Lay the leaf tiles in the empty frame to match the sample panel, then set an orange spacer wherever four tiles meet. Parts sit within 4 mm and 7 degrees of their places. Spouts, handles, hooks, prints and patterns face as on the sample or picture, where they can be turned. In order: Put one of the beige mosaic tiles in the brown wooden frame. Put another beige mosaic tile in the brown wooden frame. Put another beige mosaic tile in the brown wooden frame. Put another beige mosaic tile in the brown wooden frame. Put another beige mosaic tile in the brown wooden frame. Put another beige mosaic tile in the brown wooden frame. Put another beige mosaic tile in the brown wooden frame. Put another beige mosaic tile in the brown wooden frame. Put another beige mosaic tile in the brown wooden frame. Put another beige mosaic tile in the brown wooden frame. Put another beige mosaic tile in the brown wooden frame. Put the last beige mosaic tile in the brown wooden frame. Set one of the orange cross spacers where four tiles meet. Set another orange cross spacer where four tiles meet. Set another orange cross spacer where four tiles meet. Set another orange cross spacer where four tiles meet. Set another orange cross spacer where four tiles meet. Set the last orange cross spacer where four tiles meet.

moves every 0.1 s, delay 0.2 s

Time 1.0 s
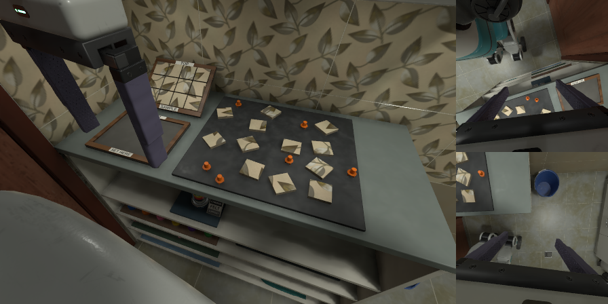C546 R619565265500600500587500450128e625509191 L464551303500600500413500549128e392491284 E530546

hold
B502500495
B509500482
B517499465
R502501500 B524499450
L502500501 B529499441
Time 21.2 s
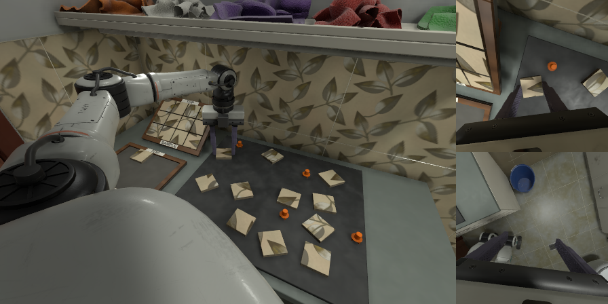C538 R622568208500600500556500417128e595512139 L498615396500600500600500500055e439543349 E556538

L488483492500502500500
L477488484499505500500
L467495476499507500500
L461499471500508500500
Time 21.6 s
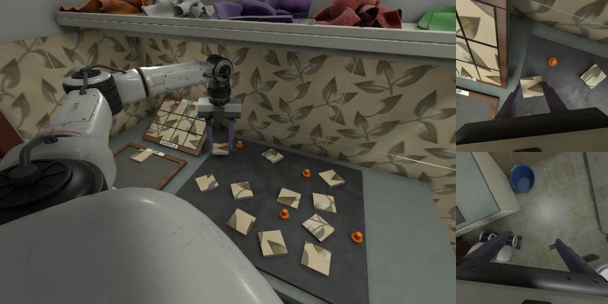C538 R622568208500600500556500417128e595512139 L494608393500600501600500498055e435541348 E556538

L458499470500509500500e457496473
L458499469499509500500e459498470
L458500469498509500500e462499467
L458500469499509500500e465498464
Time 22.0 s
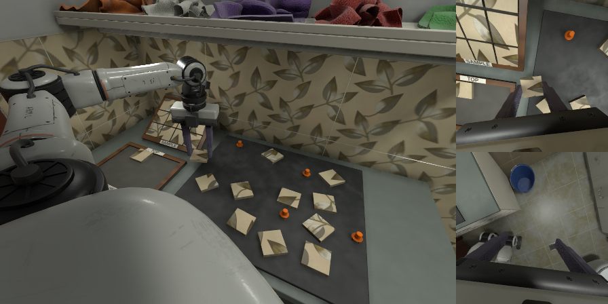C538 R622567208500600500556500417128e595512140 L476607381500600501599500485055e417539338 E556538

L458500470499509500500e466499460
L458501470499509500500
L458502470499509501500
L460504471500509501500
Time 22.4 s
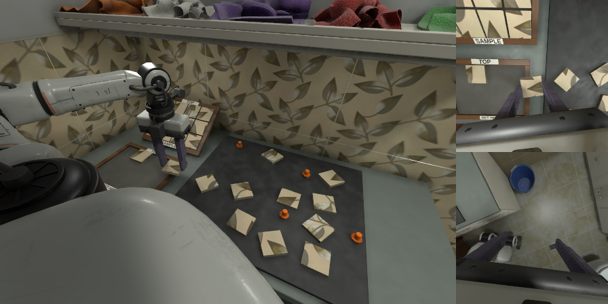C538 R622568209500600500556500417128e595512139 L457607367501600501596499471055e401539321 E556538

L464506473500508500500e482501456
L473507481499506500500
L484507489
L493504495499501501500
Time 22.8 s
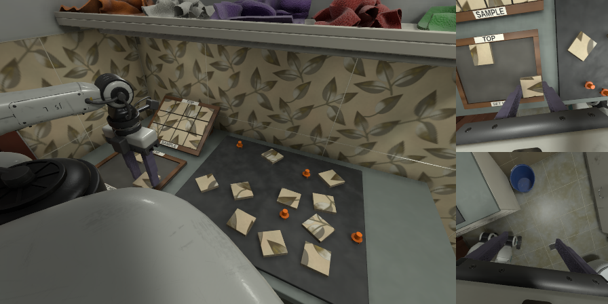C538 R622568208500600500556500417128e595512140 L441609354501600501591500459055e391537300 E556538

hold
L500500500
hold
L500501500
L500504501
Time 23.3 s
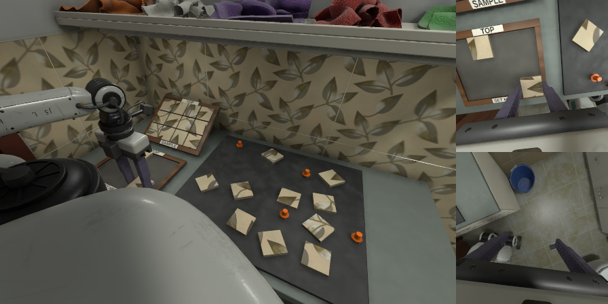C538 R622568208500600500556500417128e595512139 L438611352500600500590500457055e389537296 E556538

L500508502
L500508502501500500500
L500506501
L500505499
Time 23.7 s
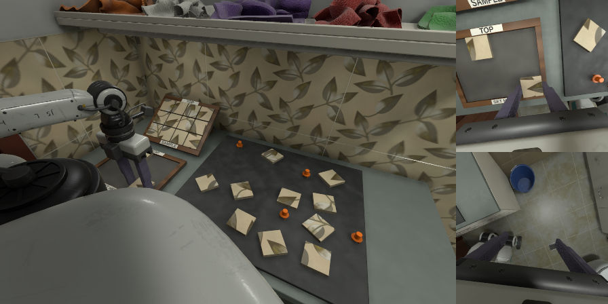C538 R622568209500600500556500417128e595512139 L438613353500600500590500457055e389537296 E556538

L500504498
hold
L500501500500500500515
hold
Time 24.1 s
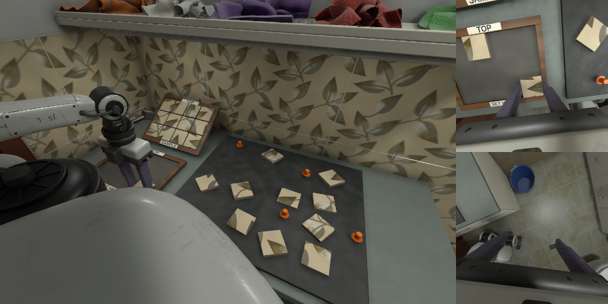C538 R622568208500600500556500417128e595512139 L438615353500600501590500457055e389537296 E556538

hold
hold
hold
hold
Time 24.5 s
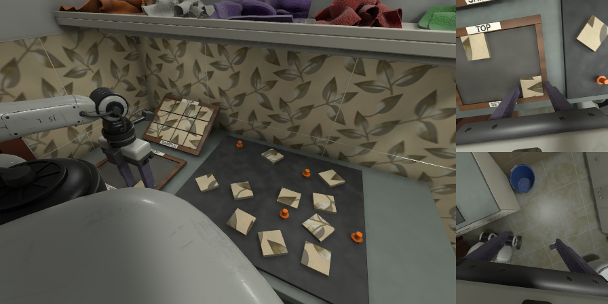C538 R622568208500600500556500417128e595512139 L438616353500600501590500457070e389537296 E556538

L500492500
L501485499e500502499
L507483498500499500500
L515484496500498500500
L528489493499495500500
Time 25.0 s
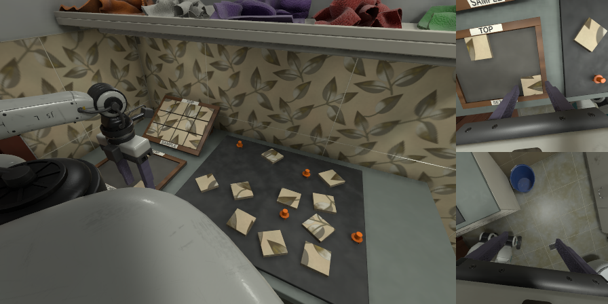C538 R622568209500600500556500417128e595512139 L438612352500600501590500457070e389538295 E556538

L540494489499493500500
L547498486500492500500
L549500484500492500500e516504536
L550500483500491499500
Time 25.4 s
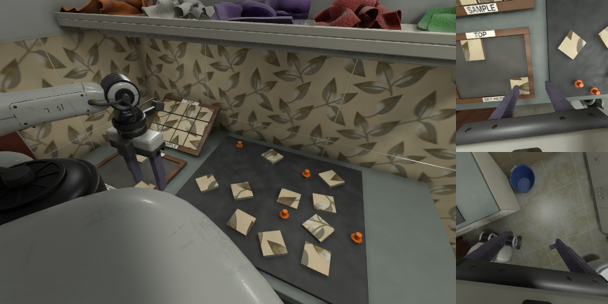C538 R622568208500600500556500417128e595512139 L450607349500600500593500464070e391537302 E556538

L550499483500491499500
L549500481500491499500
L549501479499491499500
L548500478499491499500
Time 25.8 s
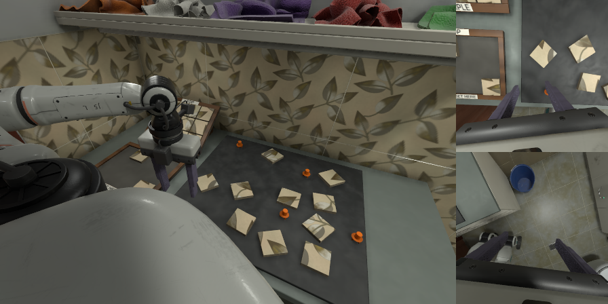C538 R622567208500600500556500417128e595512140 L472607342500600501597500476070e400538320 E556538

L548500477500491500500
L547500476500491500500
L547500475500491499500
L546500474499491499500e559504526
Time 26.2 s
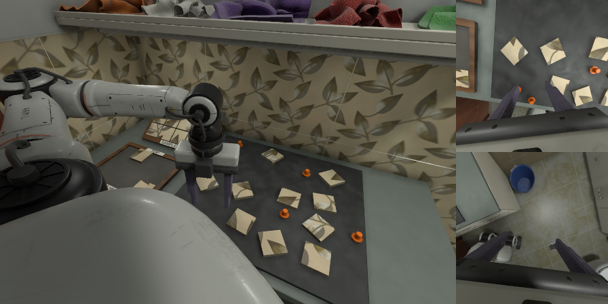C538 R622567209500600500556500417128e595512140 L494607332500600501599500489070e419539339 E556538

L545501473499491499500e559501520
L542503473500491499500
L538505474500492499500
L527506481500495499500
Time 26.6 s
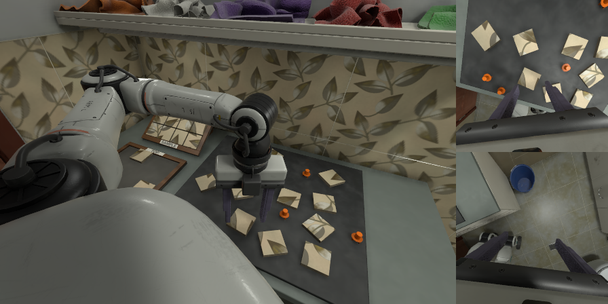C538 R622567208500600500556500417128e595512140 L515607321500600500600500503070e446541351 E556538

L516505489499497500500
L507503495
L502501498500499499500
hold
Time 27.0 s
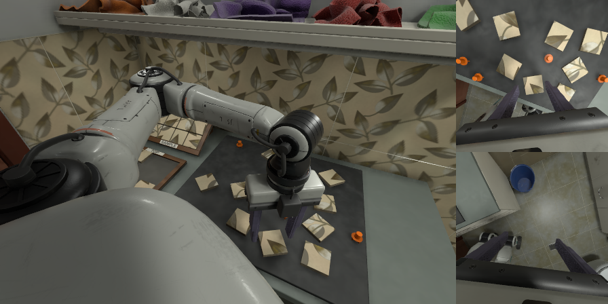C538 R622567209500600500556500417128e595512140 L527609313499600500599501512070e464543353 E556538

hold
L500506501500501500500
L500511501
L500512501
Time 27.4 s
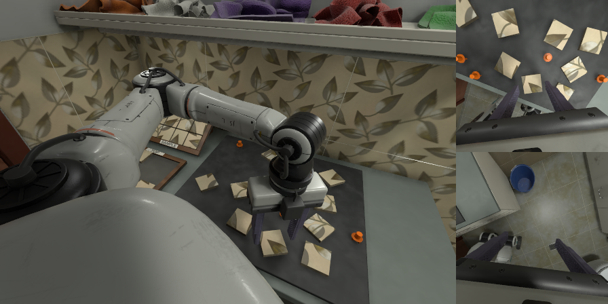C538 R622567209500600500556500417128e595512140 L527609312500600500599500513070e465543353 E556538

L500509500
L500506500
L500504500500500500479
hold
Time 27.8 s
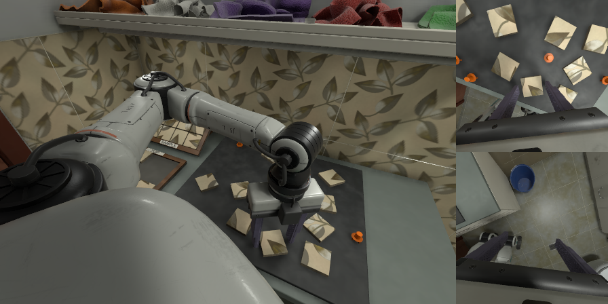C538 R622567208500600500556500417128e595512140 L528614312500600500599500512070e465545353 E556538

L500501500
hold
hold
hold
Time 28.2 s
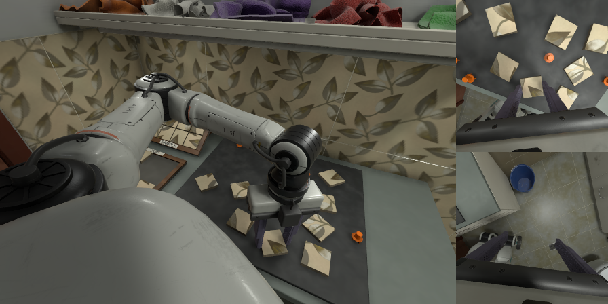C538 R622567208500600500556500417128e595512140 L528615312500600500599500512056e465545353 E556538

L500501500500500500492
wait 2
L500493500
L500485500
L497482502500502500500
L494482506500505500500
L488484511500510500500
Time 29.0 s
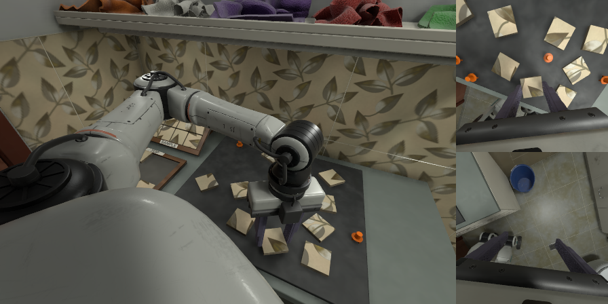C538 R622567208500600500556500417128e595512139 L527612312500600500599500512055e465544353 E556538

L482486516500514500500
L479491519500516500500
L478497519500517500500
L478500520500518501500
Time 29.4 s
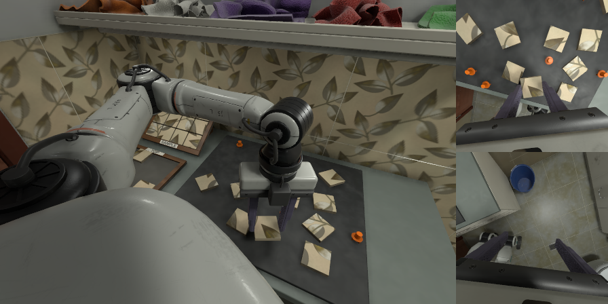C538 R622567209500600500556500417128e595512140 L522605317501600500600499498055e456541353 E556538

L478500520500518501500
L478500520500518500500
L478500519500518500500
L478500519501518500500
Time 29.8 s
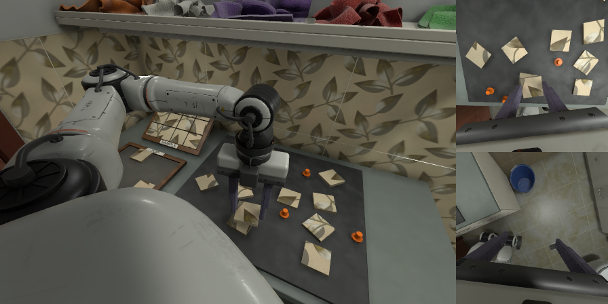C538 R622567208500600500556500417128e595512139 L512604326500600500596500471055e441541350 E556538

L478500520501518500500
L478500520500518500500
L478500520500518501500
L478500520501518501500
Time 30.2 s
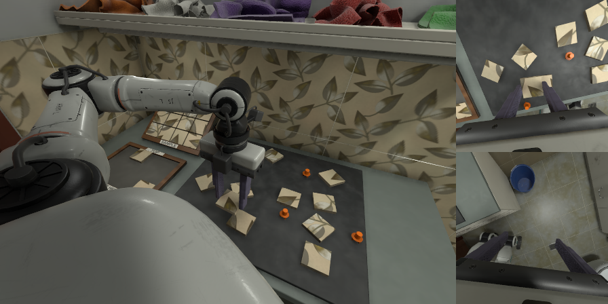C538 R622567208500600500556500417128e595512139 L502604334501600500584499446055e427540344 E556538

L478500520501518500500
L478500520500518500500
L478500519500518501500
L478500519500518501500
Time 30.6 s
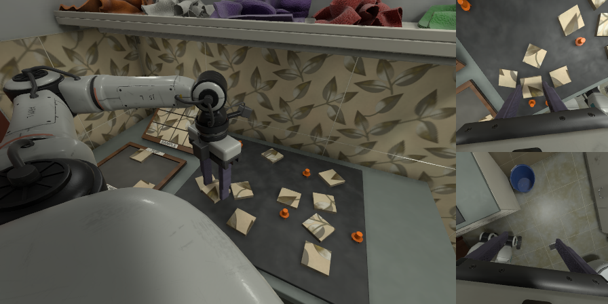C538 R622567208500600500556500417128e595512139 L492604343500600500566500425055e417539338 E556538

L478499520500518500500e485501487
L478499520500518500500e486503488
L478500520501518500500
L478500520501518500500
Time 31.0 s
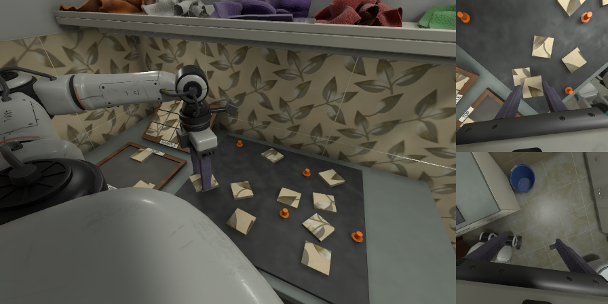C538 R622567208500600500556500417128e595512140 L482604352500600500543500409055e410538332 E556538

L478500519500518501500
L478500520500518501500
L478500520500518500500
L478499520500518500500
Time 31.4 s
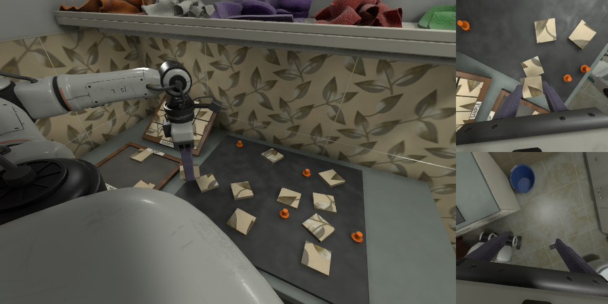C538 R622567209500600500556500417128e595512140 L473604361500600500516500401055e406538327 E556538

L478500519501518500500e496502495
L478504519501518500500e496503495
L478508520500518500500e498502498
L479509519500517501500
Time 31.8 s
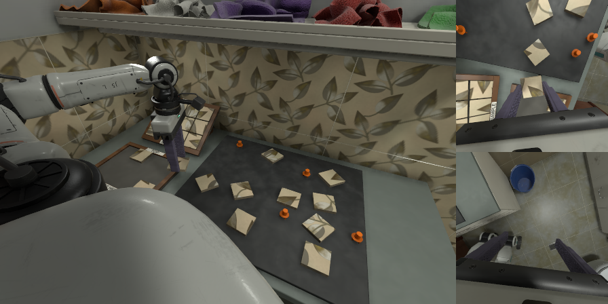C538 R622567208500600500556500417128e595512139 L463604370500600500488500401055e403538324 E556538

L481508517501516501500
L486509512501512500500
L492509507500507500500
L496506504
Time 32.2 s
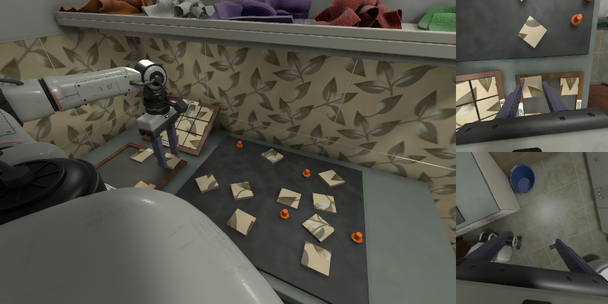C538 R622568209500600500556500417128e595512139 L453608378500600500463500407055e402539323 E556538

L499502501
hold
hold
L499504499
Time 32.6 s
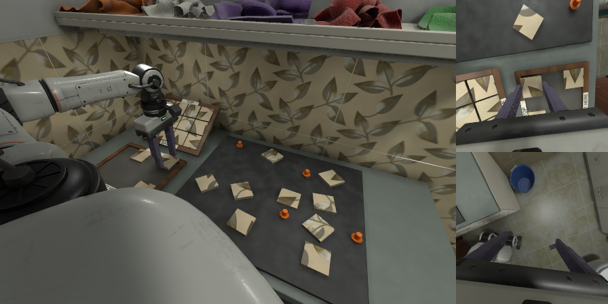C538 R622568208500600500556500417128e595512139 L451611380500600500457500410055e403538323 E556538

L499508499
L499508500
L500507500
L501505500
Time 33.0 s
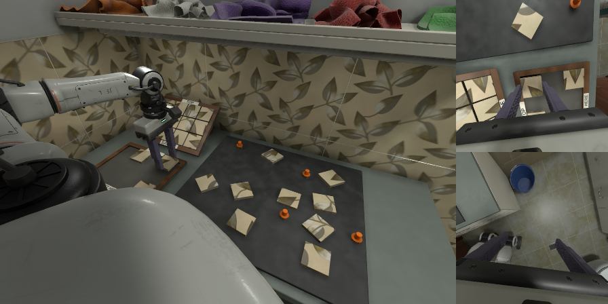C538 R622568208500600500556500417128e595512139 L451613380500600500457500410055e402538323 E556538

L502503501
L501502501
L500501500500500500515
hold
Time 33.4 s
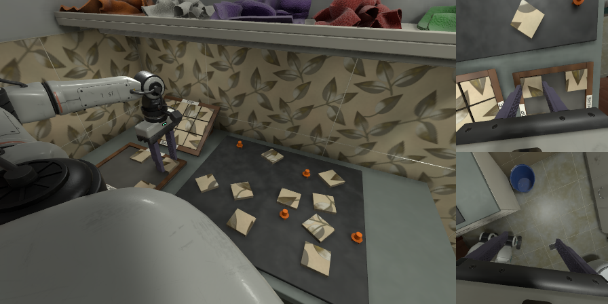C538 R622568208500600500556500417128e595512139 L451615380500600500457500410055e403538323 E556538

hold
hold
hold
hold
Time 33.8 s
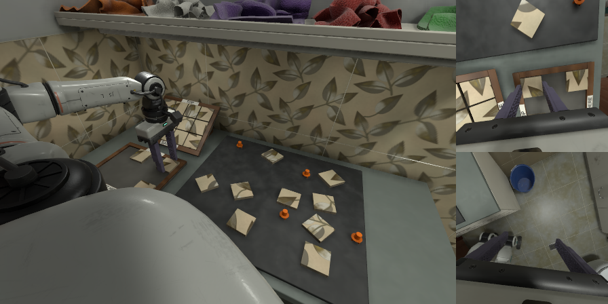C538 R622568209500600500556500417128e595512139 L451616380500600500457500410061e403538323 E556538

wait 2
L500493500
L501485500
L507482501500501500500
L514484502500502500500
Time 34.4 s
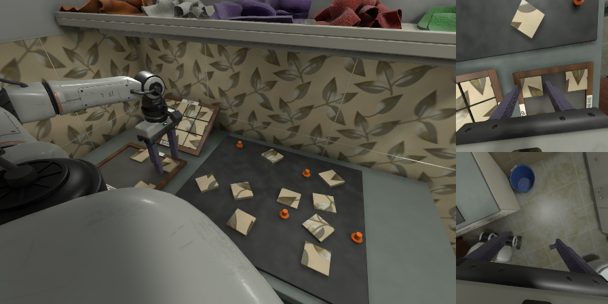C538 R622568208500600500556500417128e595512139 L451614380500600500457500410070e403538323 E556538

L526489504500504500500
L538494505500506500500
L545498506500507500500
L547500506500507500500
